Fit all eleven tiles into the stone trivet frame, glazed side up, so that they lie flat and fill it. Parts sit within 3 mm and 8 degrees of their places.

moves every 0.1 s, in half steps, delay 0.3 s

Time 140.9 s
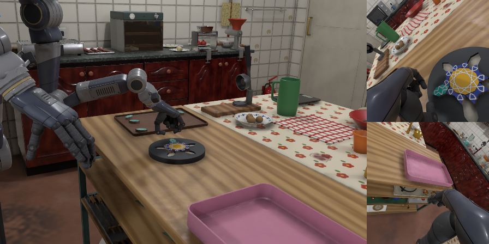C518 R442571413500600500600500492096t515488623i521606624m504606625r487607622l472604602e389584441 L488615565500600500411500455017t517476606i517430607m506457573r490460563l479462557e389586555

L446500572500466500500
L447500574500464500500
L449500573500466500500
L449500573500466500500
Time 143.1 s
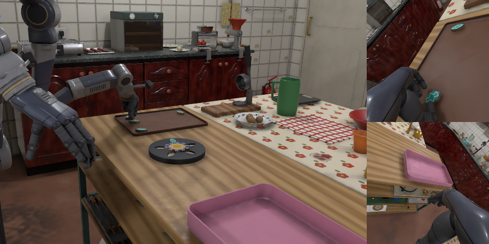C518 R442571413500600500600500492096t515488623i521606624m504606625r487607622l472604602e389584441 L449618620500600500492500400017t517476606i517430607m506457574r490460566l479461559e380586554

L499514498t500495500i500505500
L497508500
Li500505500
Li500505500
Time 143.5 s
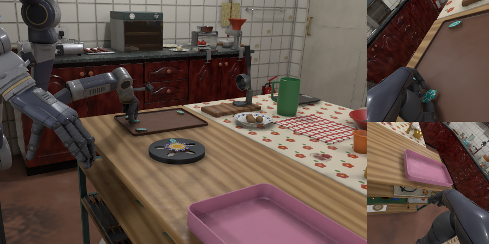C518 R442571413500600500600500492096t515488623i521606624m504606625r487607622l472604602e389584441 L449622620500600500490500400016t517475606i517431607m506457574r490460566l479461559e379586554

Lt500499500
Lt500501499i500501499
Lt500498498i500502498m500500497r500500498l500500498
Lr500500497
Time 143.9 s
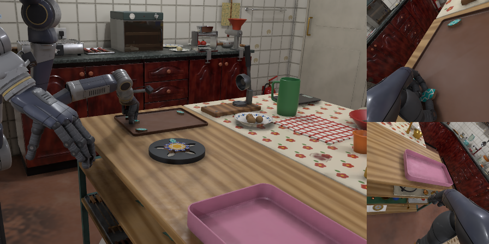C518 R442571413500600500600500492096t515488623i521606624m504606625r487607622l472604602e389584441 L449623620500600500490500400009t517471606i518436608m506457574r490460566l479461559e379586554

Lt501496499i501503499m500500497l501500497
Li501504499m500500497r500500497
Lm500500497r500500497l501499498
Lm500500497l500500498
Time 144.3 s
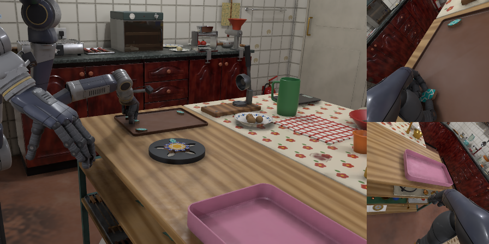C518 R442571413500600500600500492096t515488623i521606624m504606625r487607622l472604602e389584441 L449623620500600500490500400008t517470605i518437607m507457572r490460564l479461558e379586554

L500496500m500500497r500500497l500500498
L500484500
L499470498m500500497r500499498l500499498
L504466488
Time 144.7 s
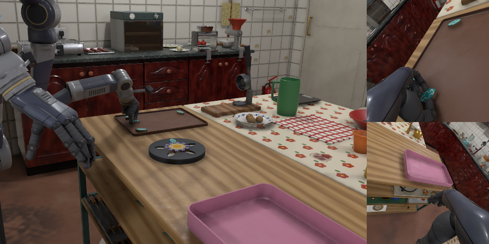C518 R442571413500600500600500492096t515488623i521606624m504606625r487607622l472604602e389584441 L449623620500600500490500400008t518470606i518437608m507457569r490460561l479460555e379586554

L510470473500498500500
L520474452i500505498m500499499r499499499l500499499
L526478433
L532486421498498501500
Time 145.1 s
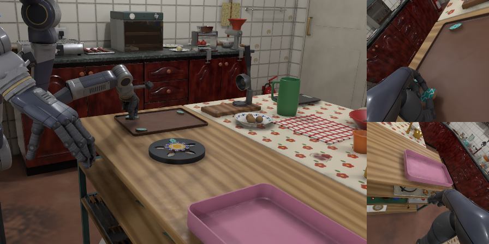C518 R442571413500600500600500492096t515488623i521606624m504606625r487607622l472604602e389584441 L449618619500600500490500400008t518470606i518437608m507457565r490459559l479460553e380586554

L535496414
L535500411500498500500
L535500411500498500500
L535500411498498501500
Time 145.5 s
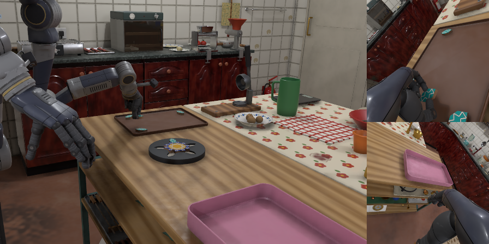C518 R442571413500600500600500492096t515488623i521606624m504606625r487607622l472604602e389584441 L455613605500600500492500400008t518470606i518437608m507456564r490458558l478459552e381586555

L535500411498498501500
L535498411
L535498411499498498500
L535500411e548494471
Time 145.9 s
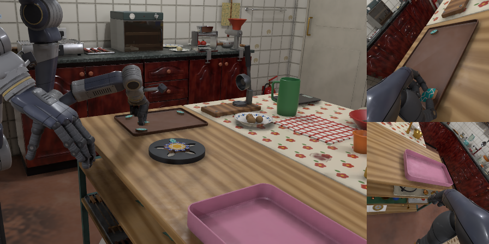C518 R442571413500600500600500492096t515488623i521606624m504606625r487607622l472604602e389584441 L464614585500600500493500400008t518470606i518437608m507456564r490458558l478459552e386586555

L534500413498498501500e550492467
L533500418498498501500
L529500430
L521504443498498501500
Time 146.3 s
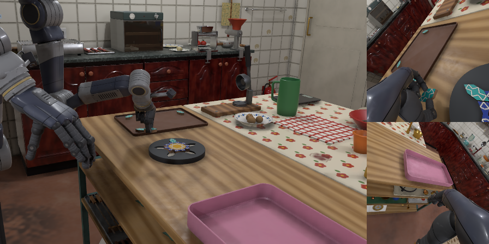C518 R442571413500600500600500492096t515488623i521606624m504606625r487607622l472604602e389584441 L472614565500600501495501400008t518470606i518437608m507456564r490458558l478459552e396585551

L516508457
L510508473499498498500
L505508487
L501514494
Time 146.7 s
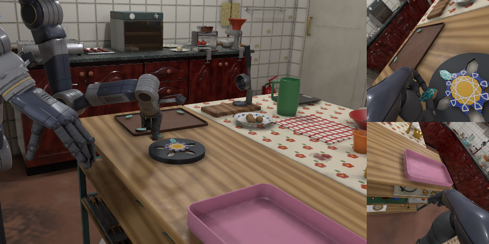C518 R442571413500600500600500492096t515488623i521606624m504606625r487607622l472604602e389584441 L478614549499600500497500400008t518470606i518437608m507456564r490458558l478459552e405582545

L500518500
L497512502
L497504502
hold
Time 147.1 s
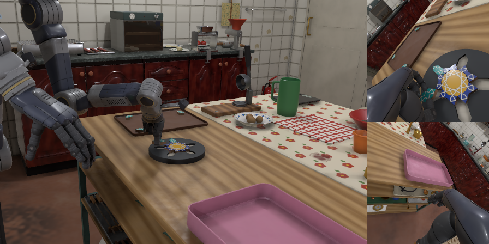C518 R442571413500600500600500492096t515488623i521606624m504606625r487607622l472604602e389584441 L480617544500600500498500400008t518470606i518437608m507456564r490458558l478459552e407582543

hold
L507500503500504500500t499498499i501505498r500499499
L514504502500506500500
L511506502
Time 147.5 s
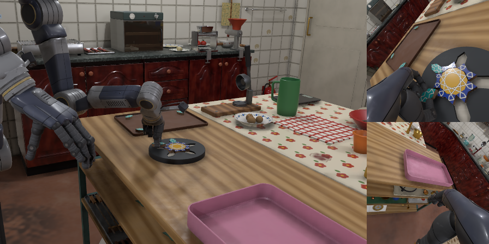C518 R442571413500600500600500492096t515488623i521606624m504606625r487607622l472604602e389584441 L480618544500600500498500400008t518470606i518437608m507456564r490458558l478459552e407582544

L501506502
L498504501
L497502502
L498502501
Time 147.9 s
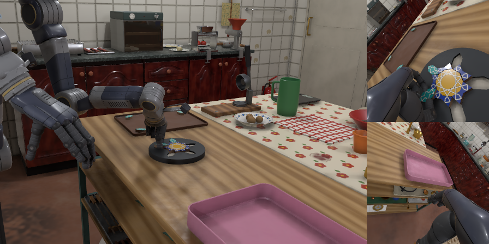C518 R442571413500600500600500492096t515488623i521606624m504606625r487607622l472604602e389584441 L482620545500600500495500400008t518470606i518437608m507456564r490458557l478459552e408581544

L498502501
L498502501
hold
hold
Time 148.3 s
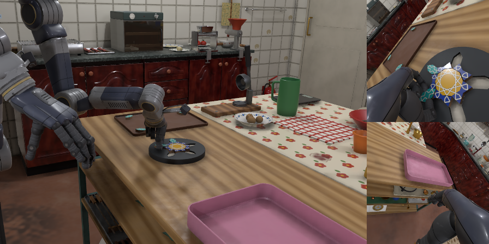C518 R442571413500600500600500492096t515488623i521606624m504606625r487607622l472604602e389584441 L482620545500600500495500400008t517470606i518437608m507456564r490458557l478459552e408582544

Lt499499500i500503499
Lt500499500i500501500
Lt500502500i500498500
Lt500503500i500497500
Lt500505501i500496500
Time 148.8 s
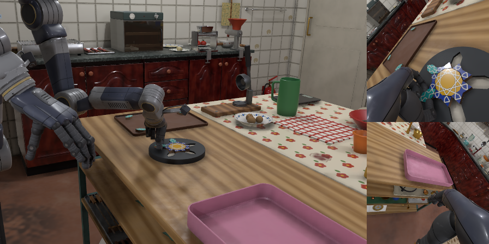C518 R442571413500600500600500492096t515488623i521606624m504606625r487607622l472604602e389584441 L482621545500600500495500400008t517470606i518437608m507456564r490458557l478459552e408582544

hold
L498498501t500502499i500497500
hold
hold
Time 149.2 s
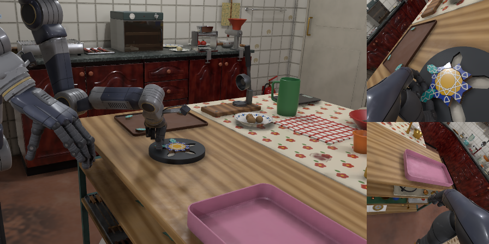C518 R442571413500600500600500492096t515488623i521606624m504606625r487607622l472604602e389584441 L482621545500600500495500400012t517473607i518435607m507456564r490458557l478459552e408582544

Lm500501505r500500502l501502502
Lm500501507r500502506l501503503
Lm500501507l500501505
Lm500500505r500500504l500500504
L498492501t499502501i499498500r500499503l500500502
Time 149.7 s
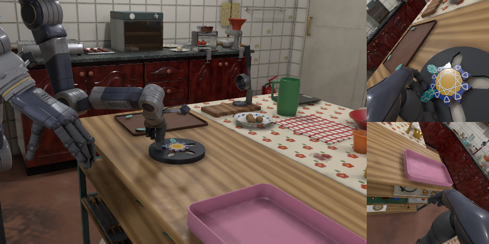C518 R442571413500600500600500492096t515488623i521606624m504606625r487607622l472604602e389584441 L482621545500600500495500400015t517474606i518432607m507456567r490458558l479460553e408582544

L498476501r500500502l500500502
L496470508m500500501r500500502
L489476522l500500502
L480486544r500501501
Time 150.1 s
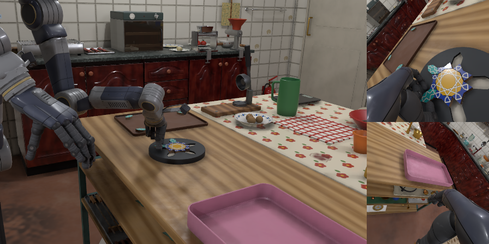C518 R442571413500600500600500492096t515488623i521606624m504606625r487607622l472604602e389584441 L482619545500600500495500400016t517475606i517431607m507457573r490459564l479461557e408582544

L469496564500498500500r500501501l501500501
L462500581
L459500590
L455500596
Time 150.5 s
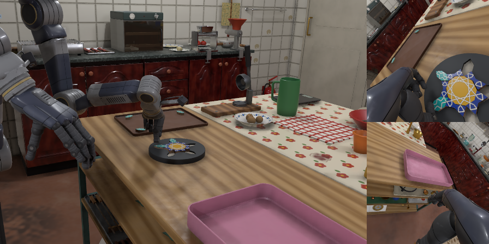C518 R442571412500600500600500492096t515488623i521606624m504606625r487607622l472604602e389584441 L479615551500600500495500400018t517476607i517430607m507457574r490459566l478461559e406582546

L456500597500498500500
L457502592
L461504584
L466508570502498499500
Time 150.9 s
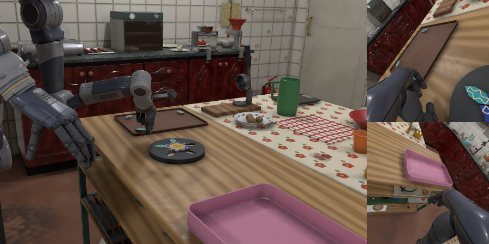C518 R442571413500600500600500492096t515488623i521606624m504606625r487607622l472604602e389584441 L470615572500600499496499400018t516476607i517430607m507457574r490460566l479461559e395585552

L473510556
L480510538
L489508522
L494504512
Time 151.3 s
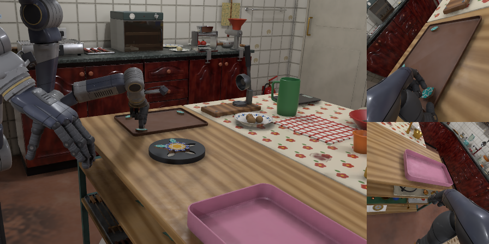C518 R442571413500600500600500492096t515488623i521606624m504606625r487607622l472604602e389584441 L462616589500600499497499400018t516476607i517430607m507457574r490460566l479461559e386586555

hold
hold
hold
L497508500
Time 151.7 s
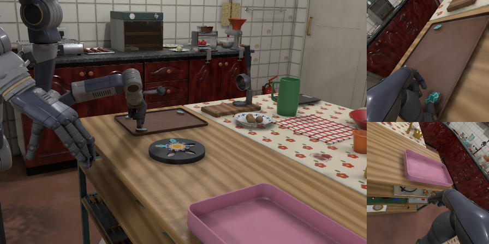C518 R442571413500600500600500492096t515488623i521606624m504606625r487607622l472604602e389584441 L460618593500600500497500400018t516476607i517430607m507457574r490460566l479461559e383586555

L497516500
L497518500
L498518501
L499512506
L499506508t501496500i501504500
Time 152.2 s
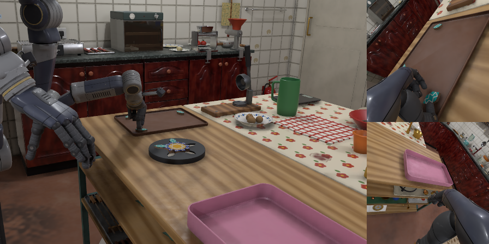C518 R442571413500600500600500492096t515488623i521606624m504606625r487607622l472604602e389584441 L460620593500600500497500400018t516476607i517430607m507457574r490460566l479461559e383586555

Lt501495500i501505500
L498502501
Li500505500
Li500505500
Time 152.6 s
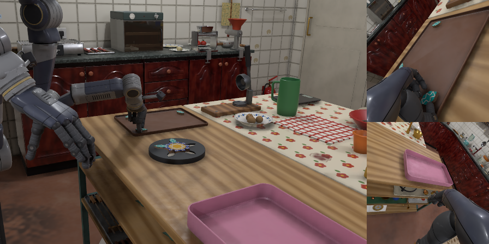C518 R442571413500600500600500492096t515488623i521606624m504606625r487607622l472604602e389584441 L460623594500600500497500400017t517476607i517431607m507457574r490460566l479461559e382586555

Lt500498499i500505500
Lt500499500i500501500
Lt500499499i500501499m500500499r500500499l500500499
Lt501497498i501503498m500500497r500500497l500500497
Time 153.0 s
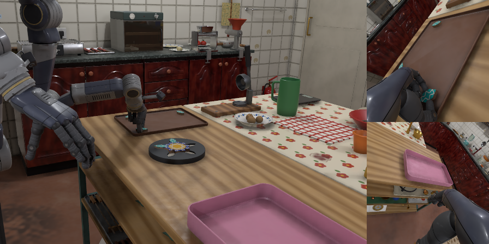C518 R442571413500600500600500492096t515488623i521606624m504606625r487607622l472604602e389584441 L460623594500600500497500400010t517472607i518437608m507457574r490460566l479461559e382586555

hold
Lt501497499i501504499m500500497r500500497
Lt500497499m500500497r500500497l501499498
Lm500500497l501499498
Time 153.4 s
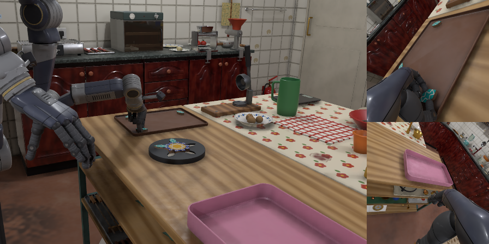C518 R442571413500600500600500492096t515488623i521606624m504606625r487607622l472604602e389584441 L460623594500600500497500400009t517471606i518438607m507457573r490460565l479461558e382586555

L498498501i500505498m500500497r500500497l501499498
L498484501m500500497l500500498
L502470499
L509466489500504500500m500499498r500499498l500499498
